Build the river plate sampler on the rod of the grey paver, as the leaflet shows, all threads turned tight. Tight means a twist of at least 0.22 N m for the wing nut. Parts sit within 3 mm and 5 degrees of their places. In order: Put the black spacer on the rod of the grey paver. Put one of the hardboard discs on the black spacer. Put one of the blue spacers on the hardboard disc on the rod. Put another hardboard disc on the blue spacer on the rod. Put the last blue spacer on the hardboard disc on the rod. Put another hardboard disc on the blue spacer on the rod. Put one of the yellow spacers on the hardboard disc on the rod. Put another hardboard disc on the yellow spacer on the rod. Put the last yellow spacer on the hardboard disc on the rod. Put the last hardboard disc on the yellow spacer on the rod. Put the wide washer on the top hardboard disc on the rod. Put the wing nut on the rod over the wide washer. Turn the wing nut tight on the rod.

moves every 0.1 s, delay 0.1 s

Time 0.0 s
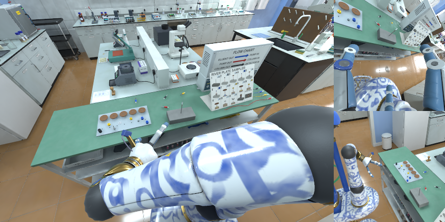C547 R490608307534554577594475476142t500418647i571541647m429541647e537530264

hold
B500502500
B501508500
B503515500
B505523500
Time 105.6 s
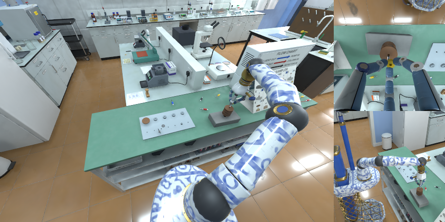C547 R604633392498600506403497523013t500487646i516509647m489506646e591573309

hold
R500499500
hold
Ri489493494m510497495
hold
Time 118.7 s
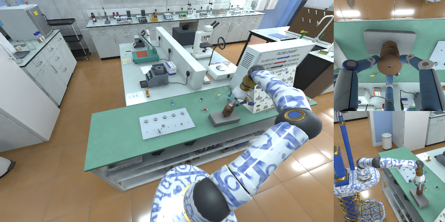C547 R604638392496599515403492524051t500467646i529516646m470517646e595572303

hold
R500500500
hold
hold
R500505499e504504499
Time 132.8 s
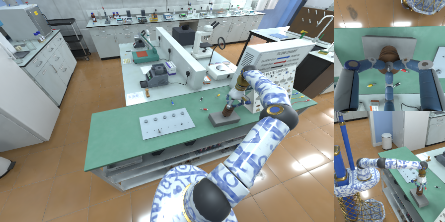C547 R604643393499600500403499524021t500480632i516509632m485509632e591578313

R489474497
R478470495500501500500
R463481491500503500500t500499500e494479487
R452498488500504500500e496480485
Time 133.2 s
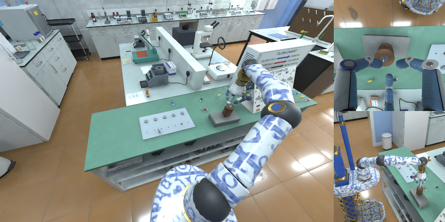C547 R599633391499600500403499524034t500475632i522512632m478512632e588572311

R446507488500503501500
R445511488500503501500
R446513488500504501500
R446513487500504501500
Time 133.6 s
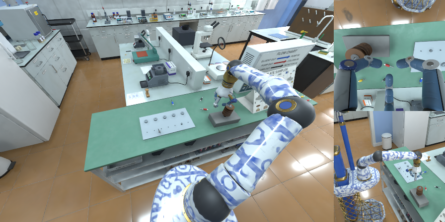C547 R577635386500600500404500530035t500474632i522513632m478513632e585563306

R446513487500503501500e489491501
R446513487500503501500
R447513488500503501500
R446513488500504501500
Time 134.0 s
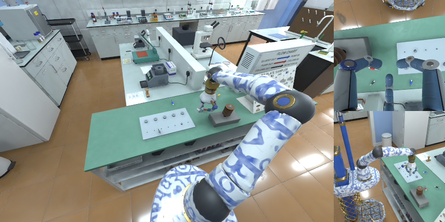C547 R554641380500600500406500535035t500474632i522513632m478513632e579558306

R446513487499504501500
R447513487499503501500e482498512
R446513488500503501500e481500514
R447513488500503501500e478499515
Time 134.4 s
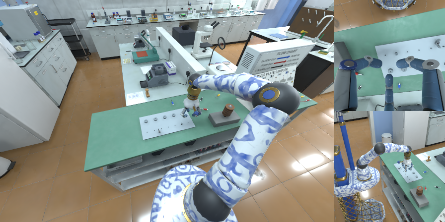C547 R531647375500600500408500540035t500474632i522513632m478513632e570555310

R447513487500503501500e476500516
R446513487500504501500e474502516
R447513487500504501500e471504517
R448514487500503501500e470505517
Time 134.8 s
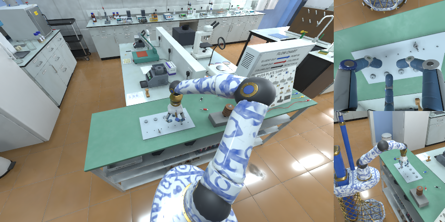C547 R508653369500600500411500545035t500474632i522513632m478513632e559555318

R453520488500503501500e471509518
R462524491500503500500e474512518
R478523495500503500500
R492518498
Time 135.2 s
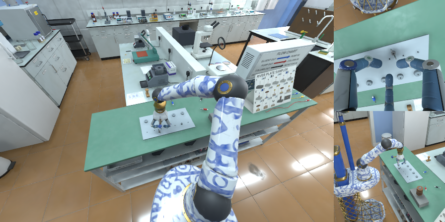C547 R488661364501600500413501550035t500474632i522513632m478513632e546559326

R500510499
hold
hold
hold
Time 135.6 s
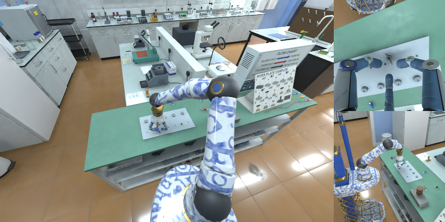C547 R486667364500600499414500551035t500474632i522513632m478513632e544561328

hold
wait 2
R500506500500498500500
R501513500500496500500
R501518500
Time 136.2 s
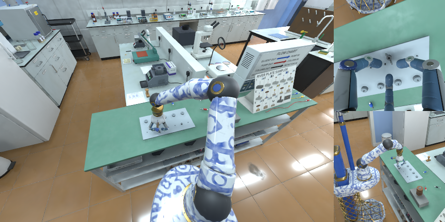C547 R486667364500600500413500550035t500474632i522513632m478513632e544562328

R500520499
R500519499
R500517500
R501512500
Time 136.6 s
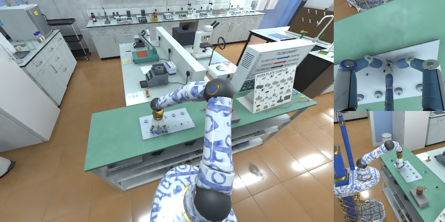C547 R486676364500600499412500548035t500474632i522513632m478513632e543565331

R500507500
hold
hold
hold
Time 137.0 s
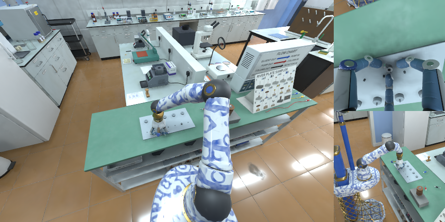C547 R486679364500600500412500548035t500474632i522513632m478513632e542567333

Rt500506500i496498500m504498500
hold
Ri496498500m504498500
Rt500503500i496498500m504498500
Rt500503500i496498500m504498500
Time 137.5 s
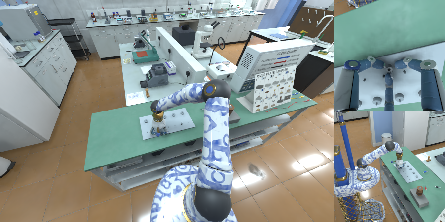C547 R486679364500600500412500548025t500480632i518511632m481511632e542567333

Rt500503500i496497500m504498500
Rt500503500i496497500m504498500
Rt500504500i496497500m504498500
Rt500504500i496498500m504498500
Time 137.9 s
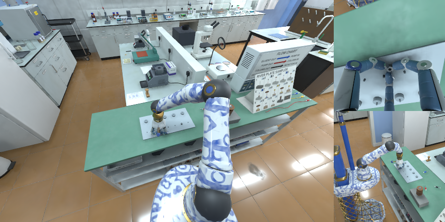C547 R486679364500600500412500548016t500483633i514508632m486508633e542567333

Rt500504500i501500500m500500499
Rt500500499i498499499m502499499
Rt500501498i495497497m504498497
R500499500t500501498i494496496m505498497
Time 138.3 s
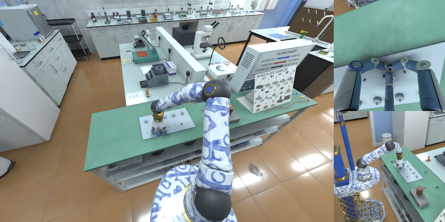C547 R486679364500600500412500548013t500486633i513508633m487507632e542567333

R500495500t500503499
R500492500m504499498
R500491500t500502499i494498497e505497497
R500488500e506496496
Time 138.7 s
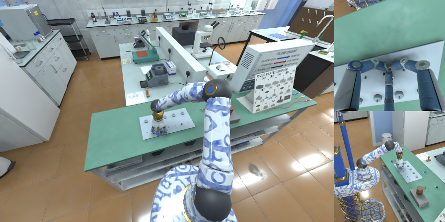C547 R486677364500600500412500548011t500486632i513507632m488506632e542566332

R501482500
R506473501500499500500i495497497
R517465504
R531465508500498500500
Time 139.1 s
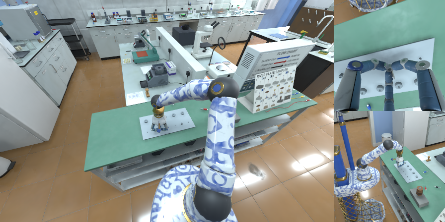C547 R488667364500600500412500547011t500486632i512507632m488506632e545562329

R543474511500497500500e531489481
R550482513500497500500m504500499e534494483
R553485513500497500500e531496483
R553485513500497500500e528497483
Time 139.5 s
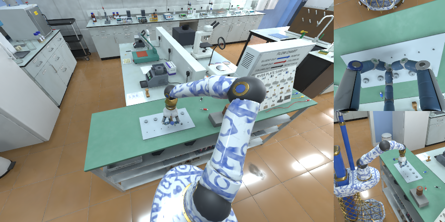C547 R507657369499600500410499544011t500486632i512507632m488506632e557557320

R554485513500497499500e526498483
R553485513500497499500e524500484
R553484512499497499500e522502486
R553484512499497499500e520503487
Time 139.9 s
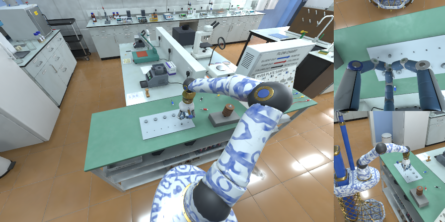C547 R530650375499600500408499539011t500486632i513507632m488506632e569556312

R552485512500497499500e519504489
R552486512500497499500
R553485513500497499500
R553485513500497499500
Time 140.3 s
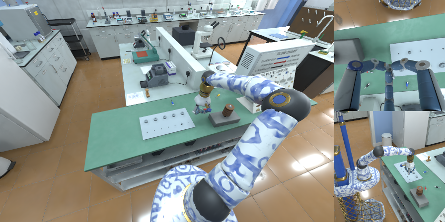C547 R553643380499600500406499535011t500486632i513507632m488506632e578558307

R552485512500497499500
R552486512500497499500e514513500
R553486512500497499500
R553489512500497499500m505500498
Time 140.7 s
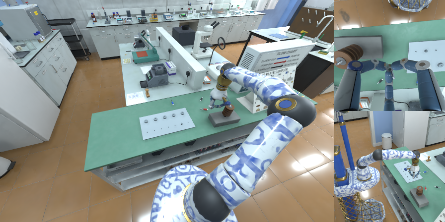C547 R576637385499600500405499530011t500486632i513507632m488506632e584562306

R553492513500497499500
R550497513500497499500
R544502511
R531507507500498498500
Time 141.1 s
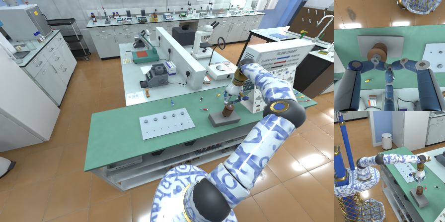C547 R598634391499600499403499526011t500486632i513507632m488506632e588570310

R515512504
R504511502501499499500e505507500
R500506501
hold
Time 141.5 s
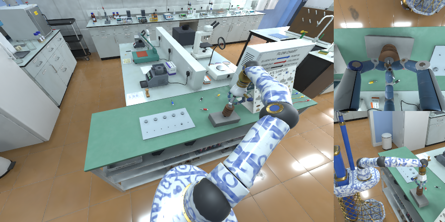C547 R604638392499600500403500524011t500486632i513507632m488506632e589576313

hold
hold
R500499500
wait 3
R500502500500500501500
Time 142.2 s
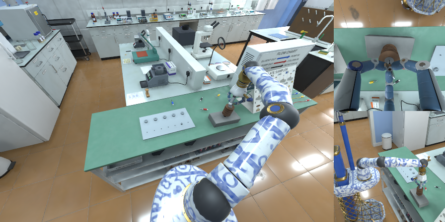C547 R604638392500600500403500524011t500486632i513507632m488506632e590576313

R501504501
R501505501500500501500i494498496m504500498
R500505500
R500504500
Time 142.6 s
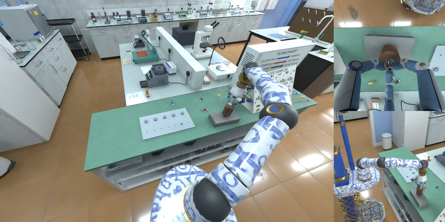C547 R604639393498600500403498524011t500486632i513507632m488506632e590577313

R500503500
hold
hold
hold
hold
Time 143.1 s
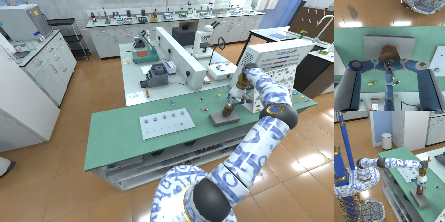C547 R604641393498600500403498524011t500486632i512507632m488506632e590577313

hold
R500503500
R500506500
R500506500
R500504500500504500500
R500502500501523500500
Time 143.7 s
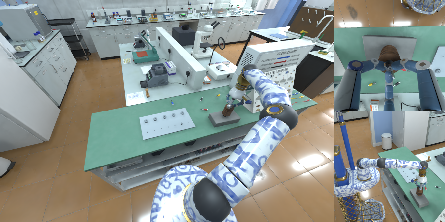C547 R604643393498600500403498524011t500486632i512507632m488506632e591578313

R500501499501543500500
R500500499500553500500i495497498m503498498e496493499
R500500499500555500500
R500500499501556500500
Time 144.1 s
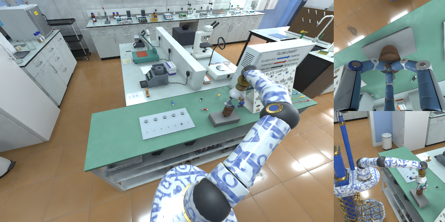C547 R604643393499600501429498570011t500486632i513507632m489507632e589575313

R500500499501552500500
R500500499500532500500
hold
R500500500500502500500
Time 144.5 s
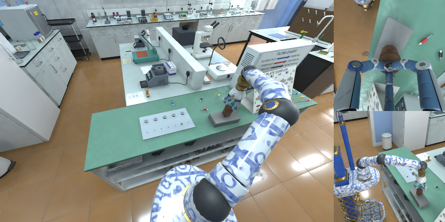C547 R605643392500600501490499600011t500486632i513507632m489506632e587572313

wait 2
Ri496498498m503499498
R500499500t500501500i498499500m501500500
Rt500499500i501500500m499500500
R500498500t500498500i501501500m499501500
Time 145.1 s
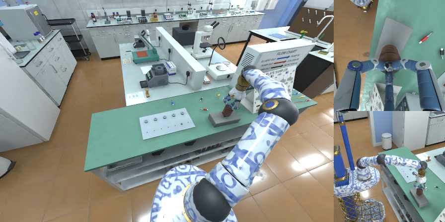C547 R605643392500600501492499600012t500486632i513507633m488507632e586572313

R500495500t500498500i502501500m498501500
R500491500500498500500t500497500m498502500
R500486500499492500500t500494500i504503499m495503500
R500484500498483500500t500489501i509506499m490506500
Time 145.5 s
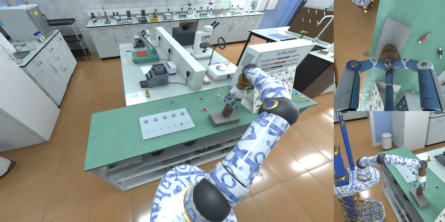C547 R605640392500600501489499599017t500483632i515508633m486508632e586571313

R500490500499470500500t500489502i509506500m490506501e503505500
R500497500499460500500t500493501e506507498
R500500500499455500500m496502500
R499500500500454500500t500499499m498501500
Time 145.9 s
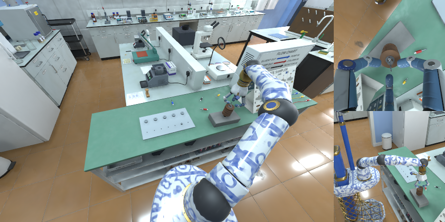C547 R604636392500600500444500583040t500472634i524514633m476514633e587573313

R500501499500454500500
R501500499500454499500
R499500501500454500500e506508499
R500500499499456500500
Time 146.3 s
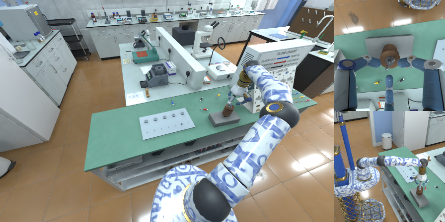C547 R605637392500600500404500527041t500471633i525514633m475514633e589574313

R502501493499465500500
R501502489500477500500
R502508492500488500500
R503513499500497500500
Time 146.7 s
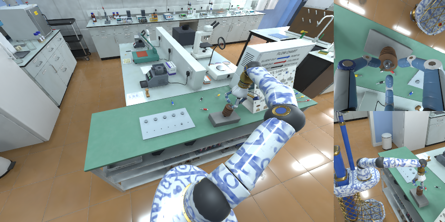C547 R605637389500600500402500481041t500471633i525514633m475514633e592575310

R505511504500505500500
R508504504500510500500
R510500501500511500500
R511499498500511500500
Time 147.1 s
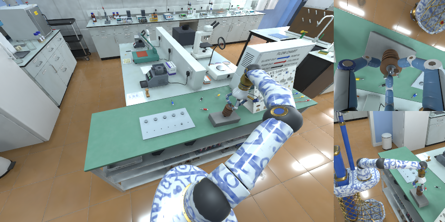C547 R608641390500600500401500489041t500471633i525514633m475515633e592577311

R511500492500512500500
R509500488501512499500
R504500485501512499500m501496499e508492484
R501498484500510500500m503495499
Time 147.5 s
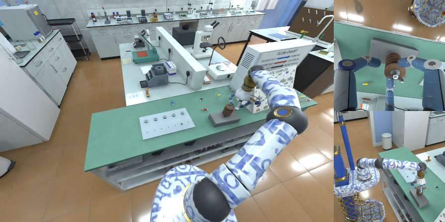C547 R611641387500600500400500506044t500471633i525514633m472517634e593576308

R500491487499499501500m505496498
R497485493500487500500
R486489502500482500500m506499498
R477497509500481500500
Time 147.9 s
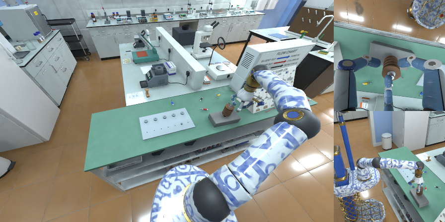C547 R610637383500600500400500500041t500471633i525514633m475512632e595573303

R483508511499480500500m500502500
R496514508499483500500m498502501
R503511508500494500500
R503504510501505500500
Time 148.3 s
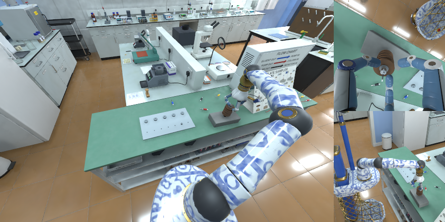C547 R605641387500600499403500474041t500471633i525514633m476514632e594575307

R505500509501511500500
R508500506500512500500
R512500502500512500500
R512500498500512500500m498497500
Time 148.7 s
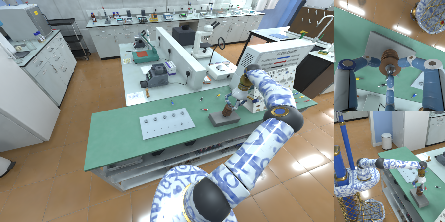C547 R608641390500600500401500489042t500471633i525514633m476517633e593577310

R511500493500512500500
R509500489500512500500m499495499e506497489
R505500485500512500500m501494499e507493484
R501498483500510500500e506490483
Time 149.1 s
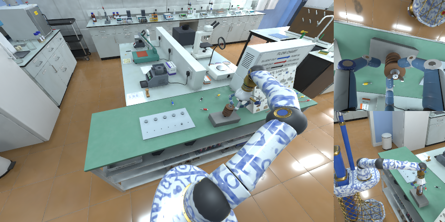C547 R611641387499600500400499506044t500471633i525514633m471516634e594577309

R499491486500499500500m504496498
R499485492500489500500m506498498
R499489496500490500500m505499498
Rm504501499
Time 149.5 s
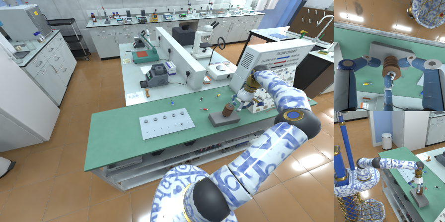C547 R611637383500600500400500502041t500471633i525514633m474511632e595573303

Rm500502501
Rm499503501
R498500501500498500500
R488500506500492500500
